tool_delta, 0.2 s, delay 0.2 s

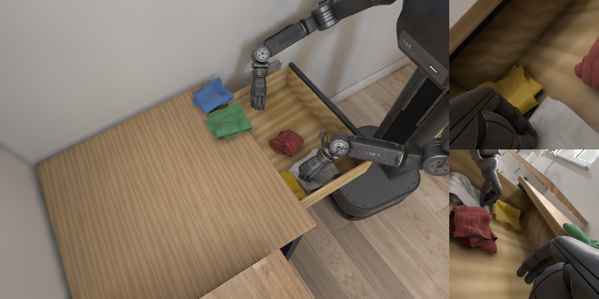R 64 1042 785, -2 97 -24, -9 -24 -97, 29, tips 13 19 105, 18 60 106, 3 60 105, -10 61 102, -23 62 92. L 215 1122 496, -5 100 -3, 90 5 43, 0, tips 13 -36 104, 18 -42 105, 4 -44 106, -10 -38 102, -24 -40 92. Base. Camera 1802, -8 87 48, 100 9 0

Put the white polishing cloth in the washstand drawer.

R500500500500500500499t500500500i500500500l500500500 L499514501500500500500t502482492i499510496m500507497r500499500l500499500
